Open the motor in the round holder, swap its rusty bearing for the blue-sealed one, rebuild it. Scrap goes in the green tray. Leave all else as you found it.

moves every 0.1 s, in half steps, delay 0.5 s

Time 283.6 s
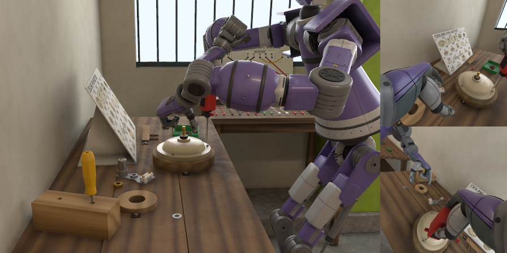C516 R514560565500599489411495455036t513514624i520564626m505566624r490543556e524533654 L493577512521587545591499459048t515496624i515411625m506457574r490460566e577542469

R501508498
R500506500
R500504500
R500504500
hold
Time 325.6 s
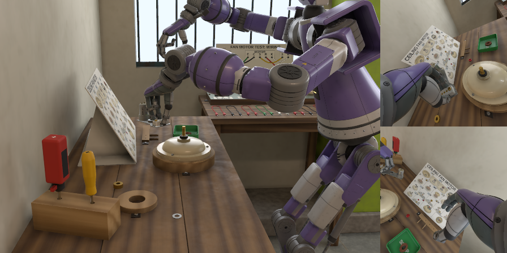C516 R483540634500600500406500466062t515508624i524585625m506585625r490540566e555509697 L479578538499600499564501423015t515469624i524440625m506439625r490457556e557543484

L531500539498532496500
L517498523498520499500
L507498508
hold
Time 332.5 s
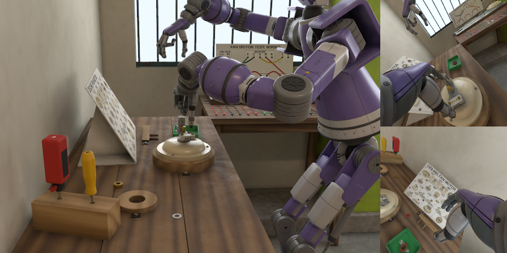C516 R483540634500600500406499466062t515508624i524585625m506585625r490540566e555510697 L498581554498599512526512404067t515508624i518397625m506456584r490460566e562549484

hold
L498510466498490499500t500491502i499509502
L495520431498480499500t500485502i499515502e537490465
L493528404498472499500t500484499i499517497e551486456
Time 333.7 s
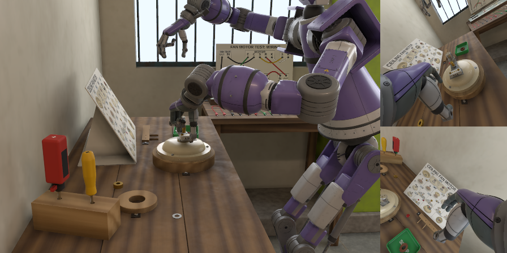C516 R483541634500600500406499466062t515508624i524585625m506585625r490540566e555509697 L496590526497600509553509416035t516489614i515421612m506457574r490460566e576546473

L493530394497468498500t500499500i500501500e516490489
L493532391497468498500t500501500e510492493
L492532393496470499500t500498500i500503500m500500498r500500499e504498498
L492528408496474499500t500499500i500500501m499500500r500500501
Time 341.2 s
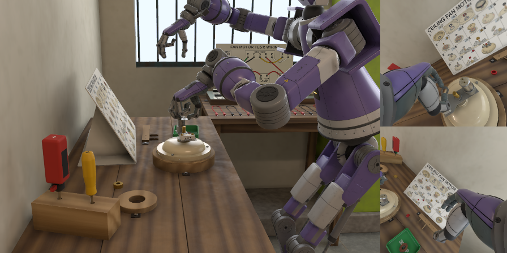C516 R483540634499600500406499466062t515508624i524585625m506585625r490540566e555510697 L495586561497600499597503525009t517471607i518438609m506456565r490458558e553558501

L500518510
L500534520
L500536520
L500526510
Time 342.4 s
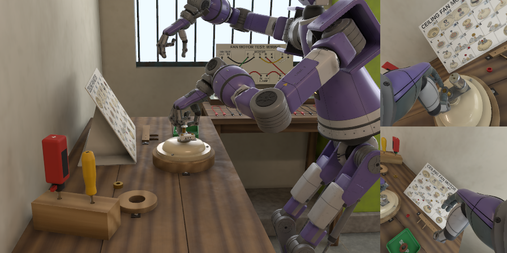C516 R483540634500600500406499466062t515508624i524585625m506585625r490540566e555510697 L495594564497600499597503525010t517471606i518438609m506456567r490459559e554562504

hold
hold
L500508500
L500516500
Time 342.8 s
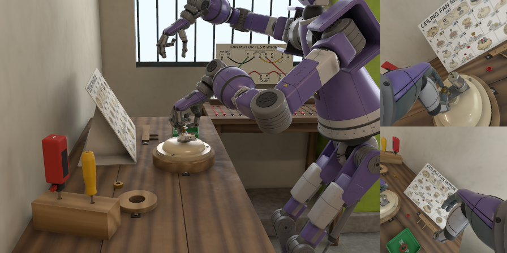C516 R483540634500600500406499466062t515508624i524585625m506585625r490540566e555510697 L495595564497600499597503525010t517471606i518438609m506456567r490459559e554563504

L500520500
L500518500
L500510500
hold
hold
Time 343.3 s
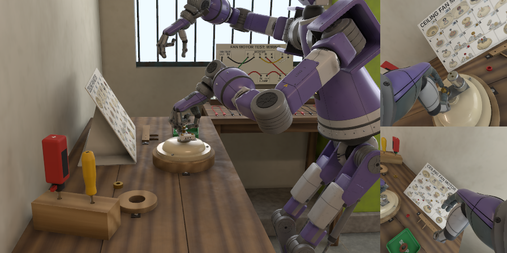C516 R483540634500600500406499466062t515508624i524585625m506585625r490540566e555510697 L495596564497600499597503525010t517471606i518438609m506456567r490459559e555563504

Lt500499500i501502499
Lt500500501i500501500
Lt500501500i500499500
Lt500502500i500498500
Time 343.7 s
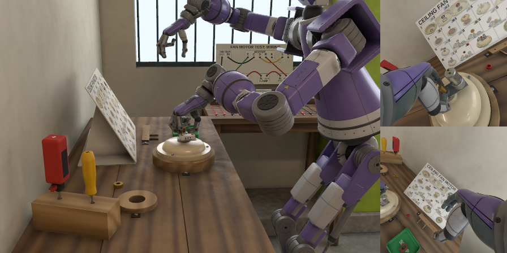C516 R483540634500600500406499466062t515508624i524585625m506585625r490540566e555510697 L495599564497600499597503525010t517471607i518438608m506456567r490459559e555564504

Lt500503499i500497500
Lt499504500i499495500m500500501r500500501
L500500500t500503500i499494500m500501504r500501503
Lm500501505r500501505
Lm500500505
Lr500500503
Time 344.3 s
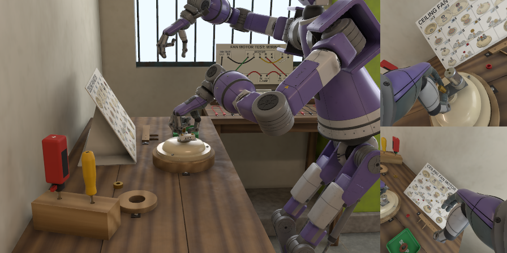C516 R483540634500600500406499466062t515508624i524585625m506585625r490540566e555510697 L495599564497600499597503525012t517473607i518436608m506456567r490459559e555564504

L500490500i500500499m500500502r500500502
L500472500
L500460500m500500501e486480499
L500458500
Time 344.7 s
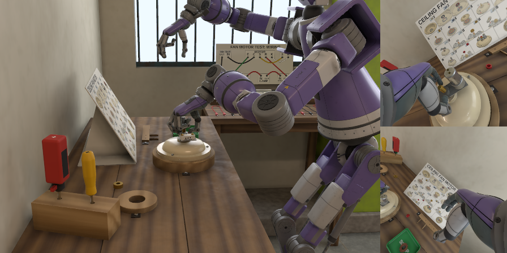C516 R483540634500600500406499466062t515508624i524585625m506585625r490540566e555510697 L495599564497600499597503525018t517476607i517430608m506457572r490460564e555564504

L500470500
hold
L500498500
hold
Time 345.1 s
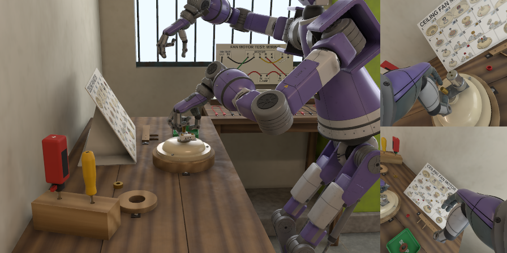C516 R483540634500600500406499466062t515508624i524585625m506585625r490540566e555510697 L495593564497600499597503525018t517476607i517430607m506457574r490460566e554562504

hold
hold
Li500500501
Lt501502504i499497506
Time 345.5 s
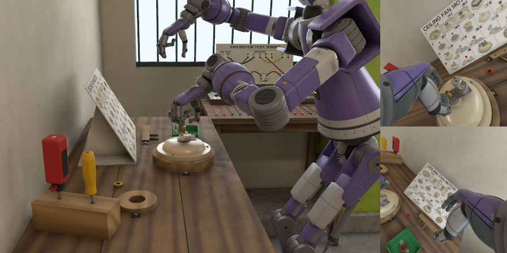C516 R483540634500600500406499466062t515508624i524585625m506585625r490540566e555510697 L495590564497600499597503525018t517476607i517430607m506456574r490460566e553561504

Lt501511513i498486515
Lt501524517i498473516
Lt498530512i499469509
Lt499526504
Lt498514500
Lt498506499
hold
L497496498t499494501i500502501
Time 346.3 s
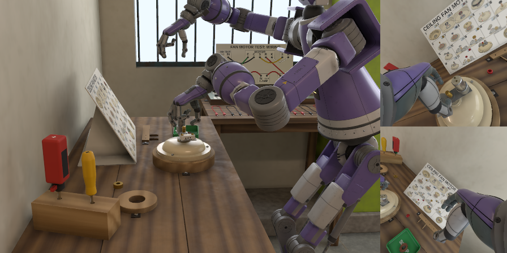C516 R483540634500600500406499466062t515508624i524585625m506585625r490540566e555510697 L495590564497600499597503525053t518498624i515403625m506456574r490460566e553561504

L482482481t500488502i500508502
L462466461499504502500t500485501i500511501
L447460441499506502500i500512501
L437462431500506500500i500511500
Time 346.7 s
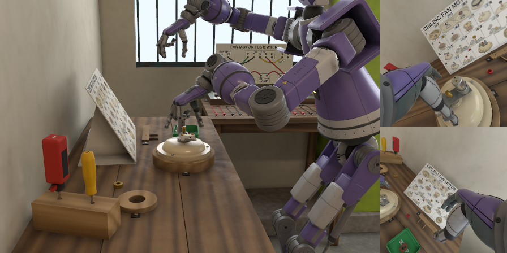C516 R483540634500600500406499466062t515508624i524585625m506585625r490540566e555510697 L495590564497600499597503525072t515512623i515394624m506456574r490460566e553561504

L432474427502508501500i500512500
L430488423502508501500t500499498i500511500e506470466
L430498423499508502500t500493500i500511500
L427500421499508502500t500488500i500505500
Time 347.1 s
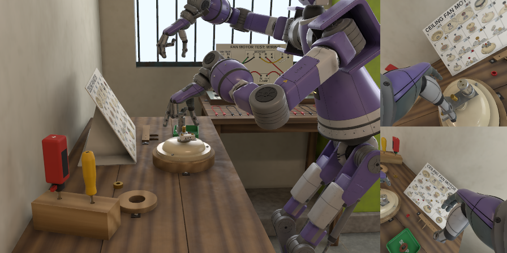C516 R483540634500600500406499466062t515508624i524585625m506585625r490540566e555510697 L490586559496600499597504523055t515501625i515404626m506456574r490460566e552556500

L427500421500508503500t500489500i500505500
L429506422500506503500t500502500
L432522425500506503500t500499500i500508499m500500499r500500499
L438544432499508502500i500501500m500500501r500500501
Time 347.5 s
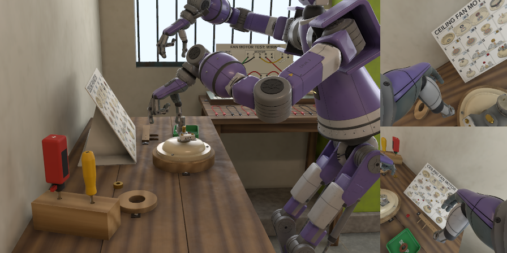C516 R483541634500600500406499466062t515508624i524585625m506585625r490540566e555510697 L476581543497600499598504518043t515495624i515418626m506456574r490460566e553550494

L446564443499506502500t500496500m500500501
L454576452500504503500t500495500m500500501r500500501
L464574462500504503500t500495499i500504499m500500499r500500499
L475558473t500498500i500499500m500500499r500500499
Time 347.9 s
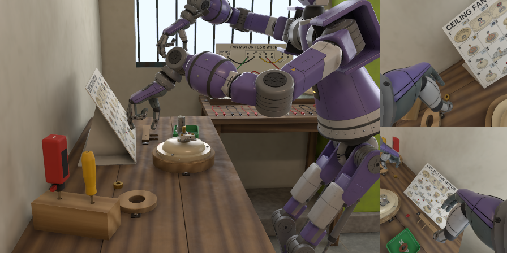C516 R483540634499600500406499466062t515508624i524585625m506585625r490540566e555510697 L461582527496600499599504513032t515487625i515424626m506456574r490460566e552547493

L487536485i500499500
hold
hold
hold
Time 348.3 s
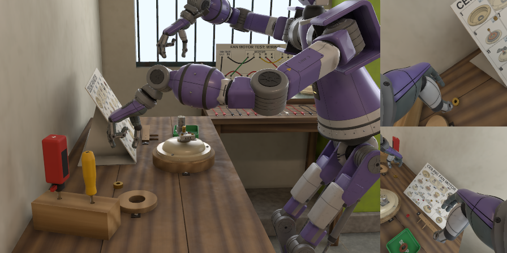C516 R483540634500600500406499466062t515508624i524585625m506585625r490540566e555510697 L449597514495600500600505508027t515482625i515426625m506456575r490460566e549549498

hold
L498528503
L498554503
L499568504
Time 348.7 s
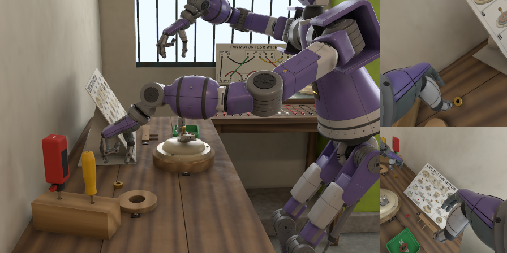C516 R483540634500600500406499466062t515508624i524585625m506585625r490540566e555510697 L448601512495600500600505508027t515482625i515425625m506456574r490460566e548550500

L499566502
L500552500
L500536500
L500524500
